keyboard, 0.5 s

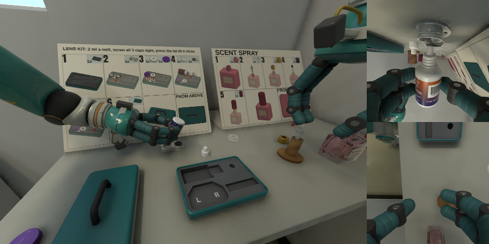R 228 86 181, 0 100 -1, -30 1 95, 32, tips 0 -25 145, 12 24 147, -12 24 147. L -28 151 272, 96 27 11, -11 0 99, 26, tips 0 22 145, 12 -21 146, -12 -21 146. Base. Head -14 26. Camera 216, 0 44 90, 100 0 0

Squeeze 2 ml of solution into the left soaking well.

L> x15
